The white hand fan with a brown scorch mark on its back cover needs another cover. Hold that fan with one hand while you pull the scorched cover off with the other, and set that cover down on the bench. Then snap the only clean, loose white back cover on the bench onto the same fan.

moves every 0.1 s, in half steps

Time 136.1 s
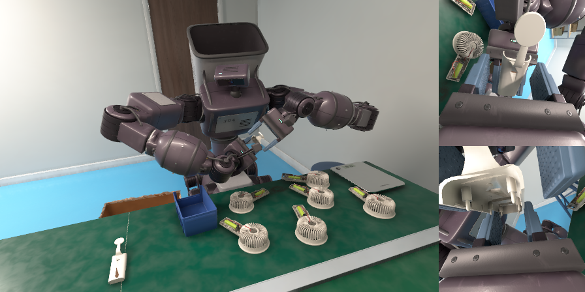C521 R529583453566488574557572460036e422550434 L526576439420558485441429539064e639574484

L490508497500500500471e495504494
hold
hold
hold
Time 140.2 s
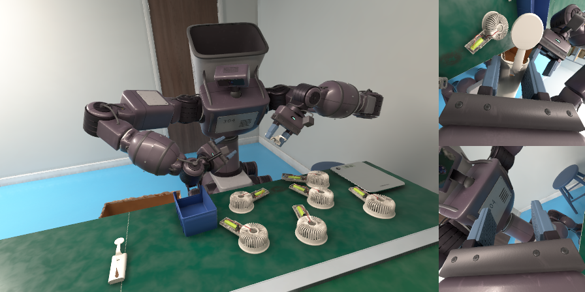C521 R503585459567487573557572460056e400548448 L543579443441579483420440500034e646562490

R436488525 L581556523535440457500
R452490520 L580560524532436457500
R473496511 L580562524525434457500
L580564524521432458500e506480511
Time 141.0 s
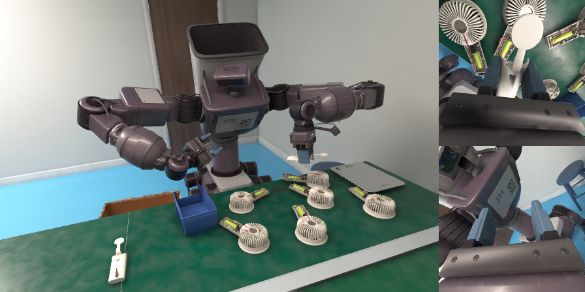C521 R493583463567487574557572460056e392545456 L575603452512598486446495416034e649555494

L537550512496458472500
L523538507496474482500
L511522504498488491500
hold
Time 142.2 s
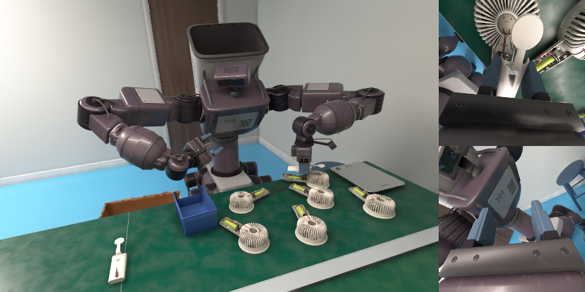C521 R493583463567487573557572460056e392545456 L579621469505600498465500407034e656563505

L498540520501500504500
L499526506
hold
hold
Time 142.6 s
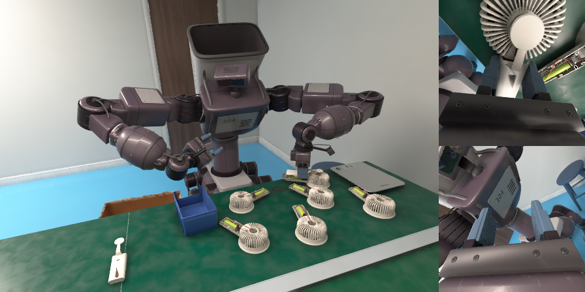C521 R493583463567487574557572460056e392545456 L579627473501600499464499407037e657567507

hold
L498510501501500502500
L500520503501500502490
L500526503
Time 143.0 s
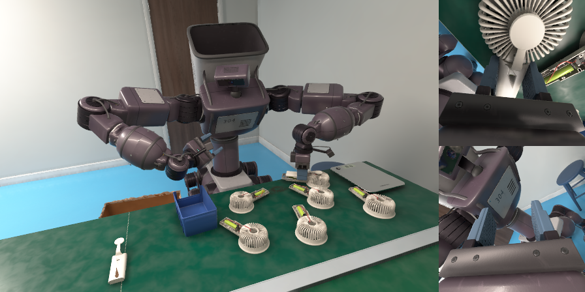C521 R493583463567487574557572460056e392545456 L578630473501600499464500407038e657568507

L501524502
L500516500
Le499500498
hold
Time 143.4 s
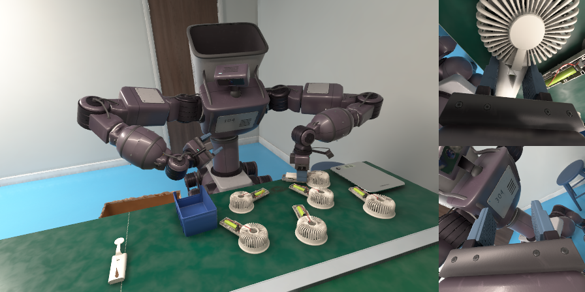C521 R493583464567487574557572460056e393545456 L578631473502600499464499407038e657568506

hold
hold
hold
L502508499501500502510
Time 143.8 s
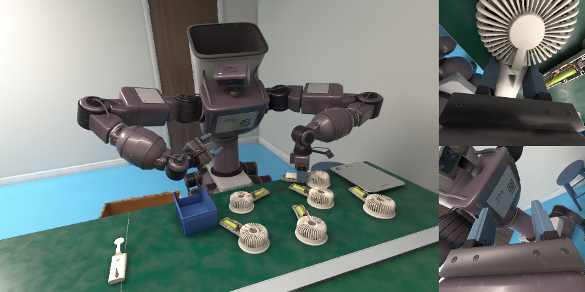C521 R493583464567487573557572461056e393545456 L578631473502600499464500407038e657568506

L500502497500500500500
L500502497
hold
hold
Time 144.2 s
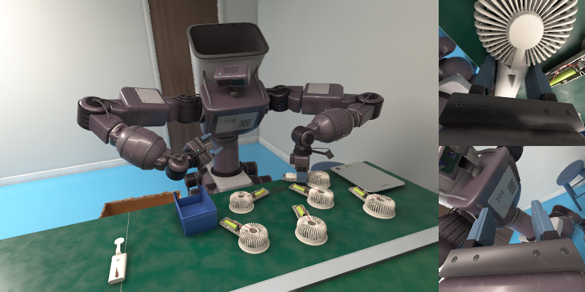C521 R493583463567487574557572460056e392545456 L578631473502600499464500407048e657568506

L502496499
L500486500
L500476500
L495468504
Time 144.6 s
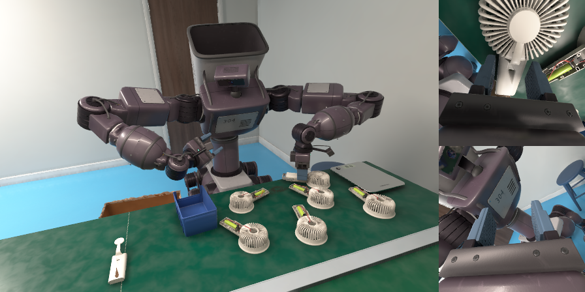C521 R493583463567487574557572460056e392545456 L578628473502600499464500407048e657567506

L488468507501500502460
L483480508502500503460
L485494507502500503460
hold
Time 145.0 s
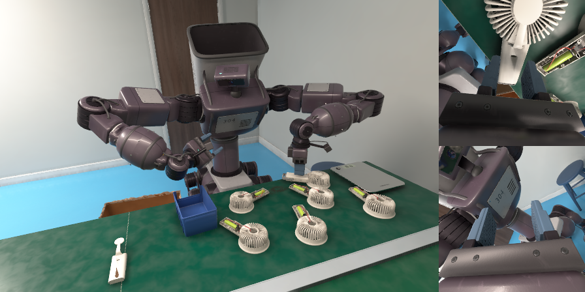C521 R493583463567487574557572460056e392545456 L576624474500600500464500407028e656565505

L497504502501500502465
L500510500
L502518499
L502522499499500498500
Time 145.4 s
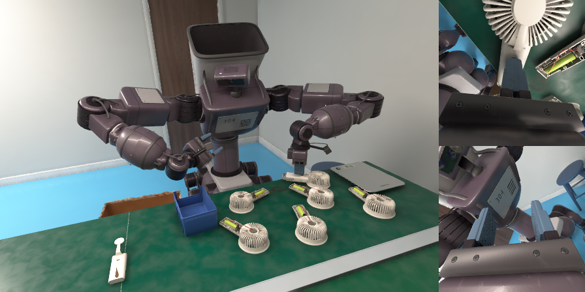C521 R493583463567487574557572460056e392545456 L576626474500600500464500407000e656567505

L502520499498500497500
L500516500499500496500
L503522500499500496500
L503528500499500496500
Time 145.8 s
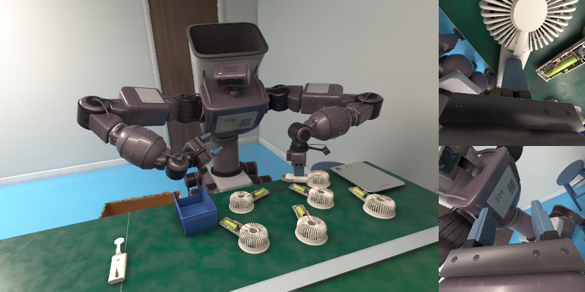C521 R493583464567487574557572460056e392545456 L575628474503600498464499407000e655568504

L504532499500500497500
L504538499502500499500
L507544499502500499500e498516497
hold
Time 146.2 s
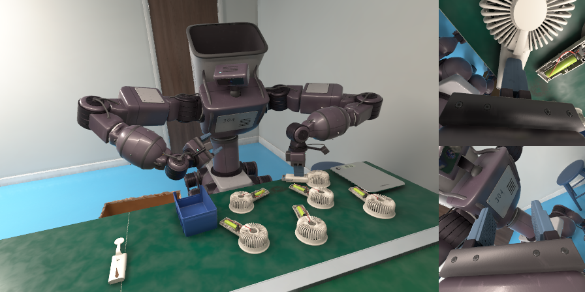C521 R493583464567487574557572460056e393545456 L575628474506600496464499407000e655568503

hold
L507544499
hold
R505496496497500500500 L507540499
R510486497488502497500 L507514499
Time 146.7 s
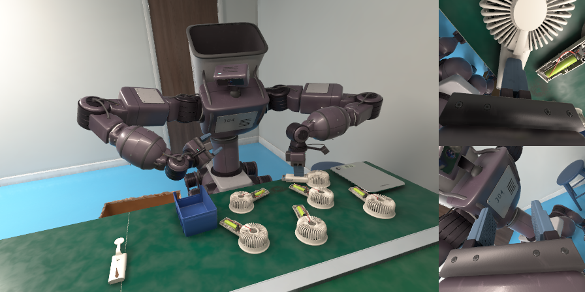C521 R493583464567487574557572460056e393545456 L575628474506600496464499407000e655568503

R519476498475504491500 L513482500
R532478502456504486500 L524444501
R545490508438504480500 L535414503
R554506511427502476500 L555416505497500500500
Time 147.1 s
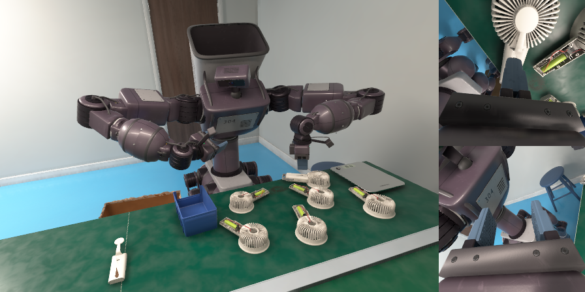C521 R499580464568503573562551441056e393543456 L580618474506600497464500407000e658561507

R565520505425498475500e535486467 L576438506495500497500e534434588
R573526506424494478500 L592456507491500495500e533440604
R576526509424488478500 L599466506488500491500e528448610
R579530509424484478500 L605476507486500488500
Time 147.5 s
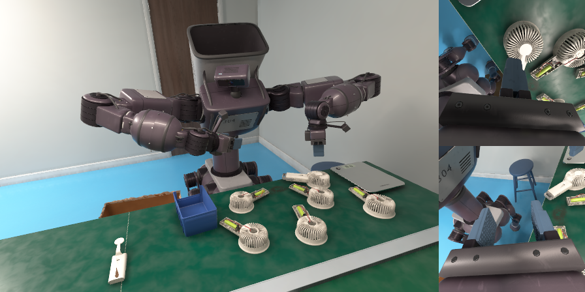C521 R511583465568527568569509428056e402541448 L595608475508599493464496407000e664549528

R583534506424480481500 L606484506483500488500
R585536507426474484500 L605486507483500488500
R586536509428470486500e613458449 L602486507482500486500
R586540509429466487500 L589490504479498486500
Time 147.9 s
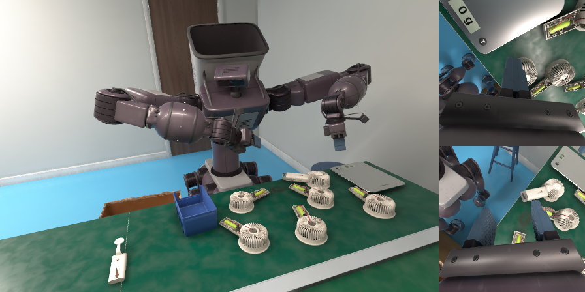C521 R531590467561556556579460453056e421536437 L619604476518596479463487408000e666541551

R586538509430462492500 L570494501479500486500
R586540509432458495500 L537498502487500490500
R586540506433456496500 L513500500
R583542506438452498500 L502502499
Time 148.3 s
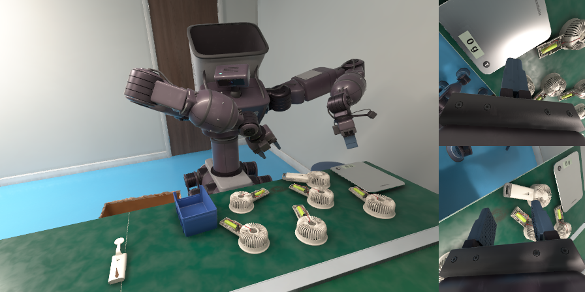C521 R549598469550577540583445503056e451523432 L628603476524592470462480409000e664537560

R583540506438448503500e652454518
R581540505441444506500e640488517
R581538505443442509500e625512514
R575538505449442512500
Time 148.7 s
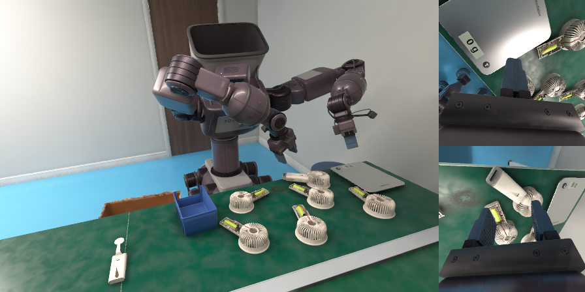C521 R566606470534592521573460556056e480519435 L628603476524592470463480409000e664537560

R571538506451440516500e618524527
R564538503455442517500e602530527
R552540502461446518500
R537540502474462515500
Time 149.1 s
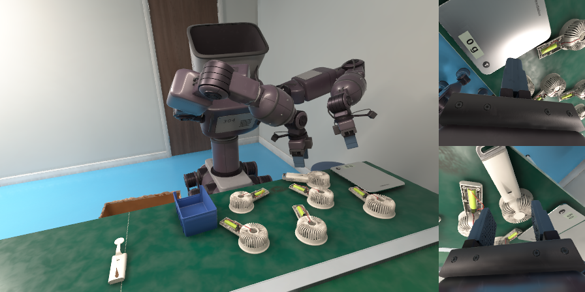C521 R578613470519598503549488586056e502524441 L628603476524592470463480409000e664537560

R525538503485476510500
R513526500494490505500
hold
hold
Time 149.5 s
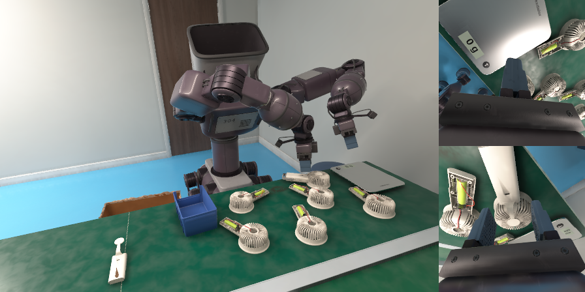C521 R583619470513599495535500594056e509528444 L628603476524592470463480409000e664537560

hold
R490524500506500513496
R484548500510500525500 L500502500
R486558498509500521500
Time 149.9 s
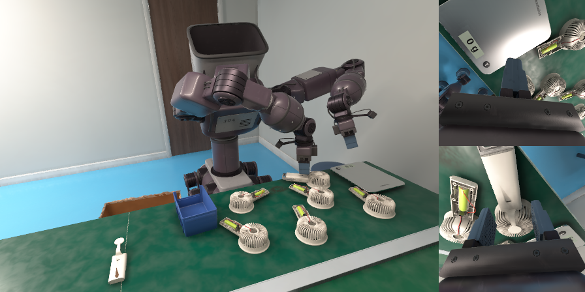C521 R581623471504600498535500594056e511532443 L628603476524592470463480409000e664537560

R492548499505500509500
R496528501
R500512500500500500460
R500502500500500500460
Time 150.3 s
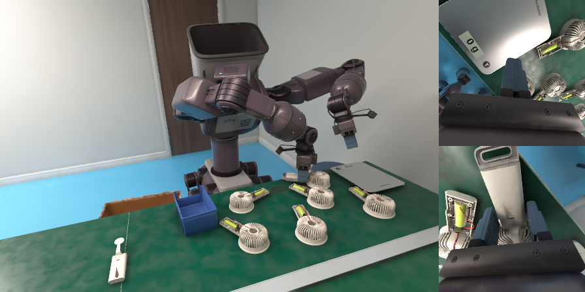C521 R580630470500600500535500594039e512537443 L628603476524592470463480409000e664537560

R500500500500500500461
hold
hold
R500496500
R500490500
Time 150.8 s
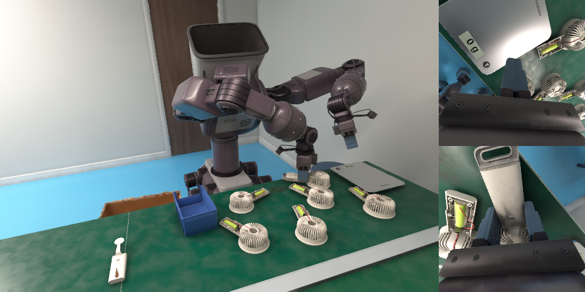C521 R580630470500600500535500594038e512537443 L628603476524592470463480409000e664537560

R500484500
R500482500
R500486500
hold
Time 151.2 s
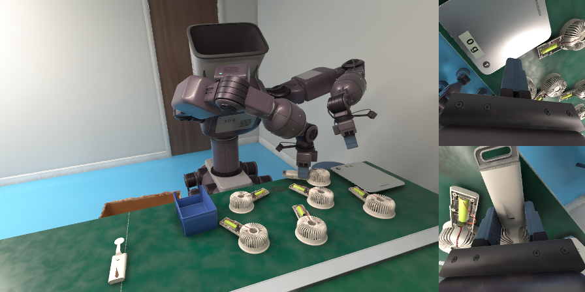C521 R580627470500600500535500594038e511535443 L628603476524592470463480409000e664537560

hold
hold
R499470498
R493436495500502500500
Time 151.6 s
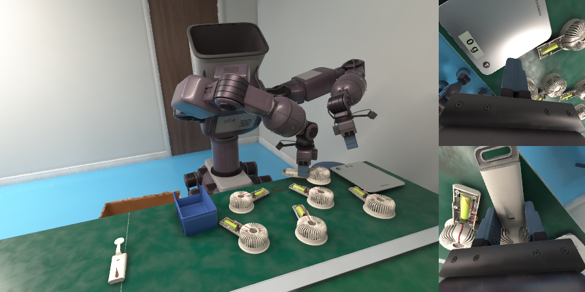C521 R580623470500600500535500594038e511534443 L628603476524592470463480409000e664537560

R478406482500508500500e458434498
R459400471500514500500
R438408450500518500500e407454472
R419426436500520500500e388478461
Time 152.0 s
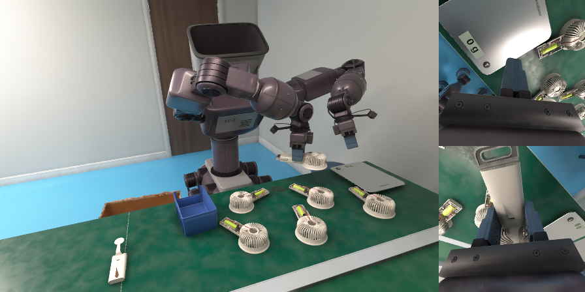C521 R570603463501600500545500589038e498521440 L628603477524592470463480409000e664537560

R404448426500522500500
R401462423500522500500e377494470
R398474422500522503500e375512471
R396484419500520503500e378512481
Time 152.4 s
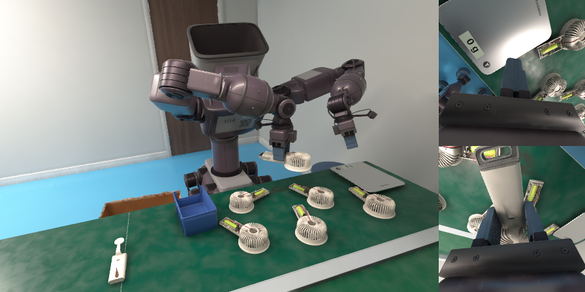C521 R549596447500600500558500581038e472521433 L628603476524592470463480409000e664537560

R395490418500520500500
R397490421500518500500
R397496421500518500500
R397500418500520503500e396510513
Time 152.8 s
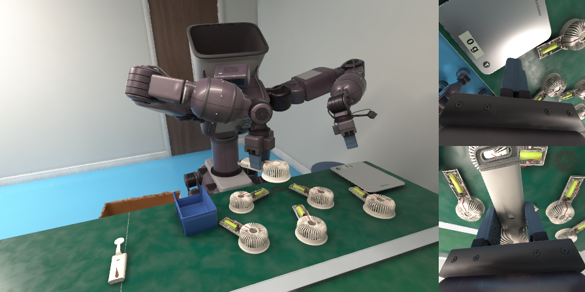C521 R530595433501600500567499574038e447523433 L628603477524592470463480409000e664537560

R396502419498520501500e404508520
R397502421500518500500e409510523
R396506419500518500500e413514525
R397510418500518500500
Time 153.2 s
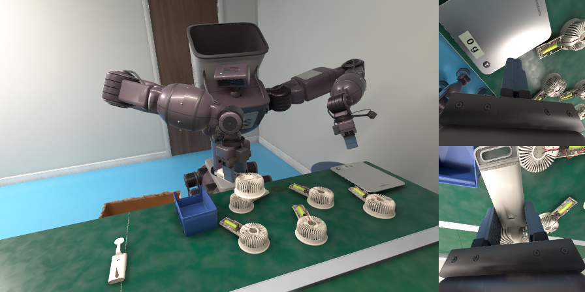C521 R505596414501600501578499563038e428525438 L628603476524592470463480409000e664537560

R397512418498520501500
R397514421498520501500
R397520421500520500500e449518522
R398526422500518500500
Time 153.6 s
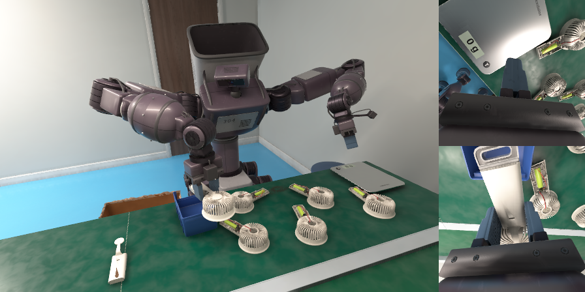C521 R484599398501600501586499551038e414530442 L628603476524592470462480409000e664537560

R401534423500520500500
R404544426500520500500
R412562430500520500500
R423578438498518501500e499526493
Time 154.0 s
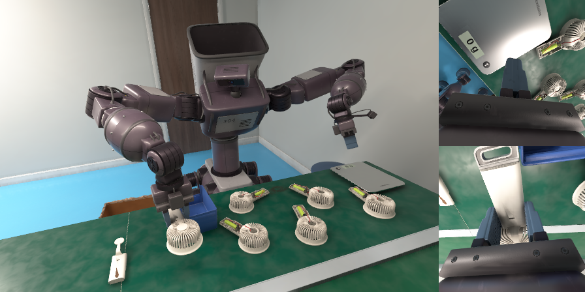C521 R464610383501600501592499539038e409536444 L628603476524592470463480409000e664537560

R444592455498514501500
R464598470498508501500
R482588486500504500500
R495564494
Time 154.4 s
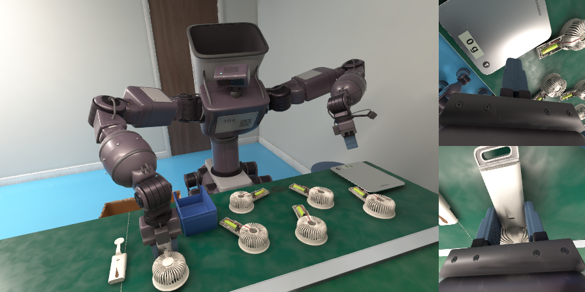C521 R457629378500600501594499534038e411543441 L628603476524592470463480409000e664537560

R502530499
R501510502
hold
hold
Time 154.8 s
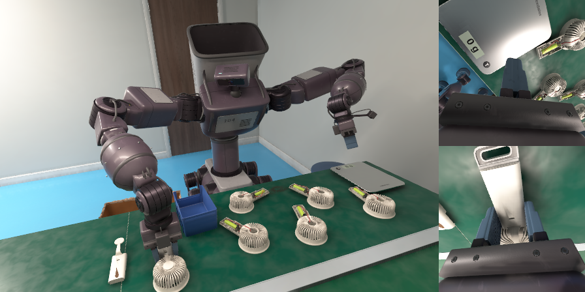C521 R457630378500600500594500534038e412544440 L628603477524592470463480409000e664537560

R501504502500500500518 L499500498500500500540
L499500498500500500540
R500502500 L500498500500500500540
R501496502 L500498500500500500540
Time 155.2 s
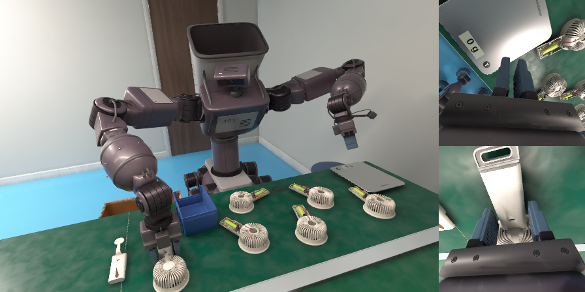C521 R457631378500600500594500534054e412545440 L628603477524592470463480409018e664537560

R501466502 L500498500500500500540
R501430507500500500538 L500498500500500500540
R499406518498500501500e474458528 L501500502500500500540
R500400533493500501500e463458537 L500502500500500500540
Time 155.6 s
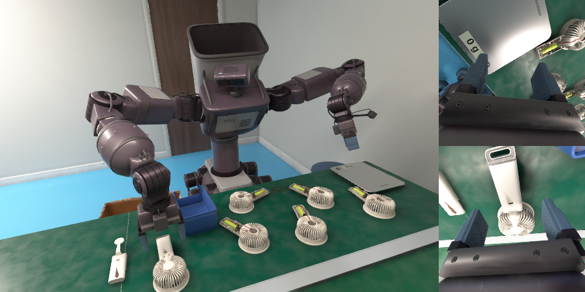C521 R457616380500600499594500533092e408540443 L628603477524592470463481409075e664537560

R499400544482500499500e445462553
R497406548470500501500e434474565
R499420544462500500500e435486563
R499442534462500500500e449496555
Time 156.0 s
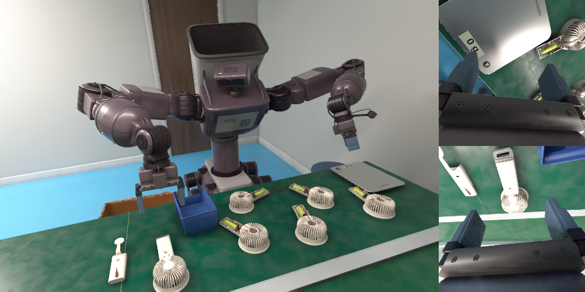C521 R457599389500598480594506533094e396534456 L628603477524592470463480409094e664537560

R499472518474500500500
hold
hold
L500498500
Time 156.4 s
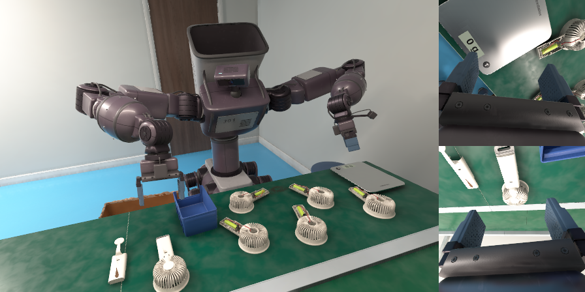C521 R457596391500595469594510532094e392534460 L628603476524592470463480409094e664537560

R500500500
hold
hold
R500500500
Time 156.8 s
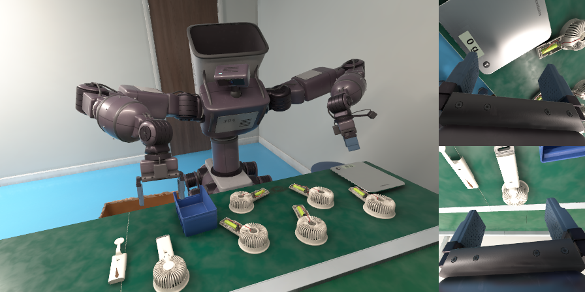C521 R457596391500595469594510532094e392534460 L628603476524592470463480409094e664537560

hold
hold
hold
hold
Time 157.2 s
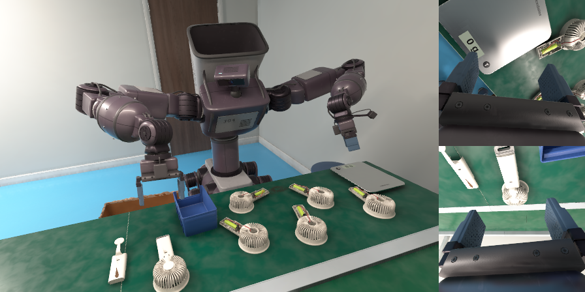C521 R457595391500595469594510532094e392534460 L628603476524592470463480409094e664537560

done
